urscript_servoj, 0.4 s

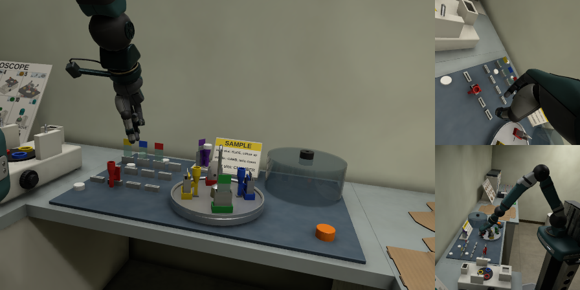R joints 20 26 122 1 -20, 520 -166 135, -15 -17 -98, 99 -7 -14, 18, tips 15 23 124, 15 68 125, 6 44 74. Torso joints 728. Base. Camera -186 -270 313, 96 -12 -26, -10 -99 7
servoj([0.3513, 0.4596, 2.1285, 0.0198, -0.3509])
rq_move(208)
set_thumb([0.015, 0.023, 0.124])
set_index([0.015, 0.068, 0.125])
set_middle([0.006, 0.044, 0.074])
set_torso([0.728])
set_base([0.000, 0.000, 0.0000])

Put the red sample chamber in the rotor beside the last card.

servoj([0.2840, 0.4939, 2.2560, -0.2446, 0.0684])
set_thumb([0.015, 0.024, 0.125])
set_index([0.015, 0.069, 0.125])
set_middle([0.007, 0.044, 0.074])
